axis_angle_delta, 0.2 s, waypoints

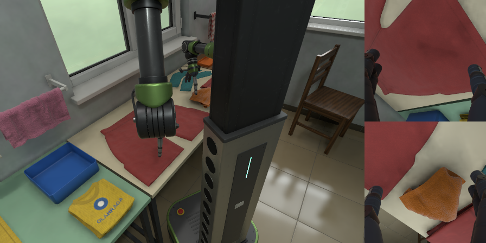R 534 -153 299, 6 4 -100, 99 -13 5, 126, tips 0 -75 146, 12 74 147, -12 74 147. L 211 200 259, 36 0 -93, -88 32 -34, 126, tips 0 75 145, 12 -74 147, -12 -74 147. Base. Camera -537 422 979, 71 -33 -62, -44 -90 -3

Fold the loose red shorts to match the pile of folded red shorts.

right position: -0.9 0.8 -0.2; rotation: 0.33 -0.37 -0.87 6.3
left position: 4.7 2.7 1.1; rotation: 0.28 0.02 0.96 7.3
base: 0.0 0.0 0.0
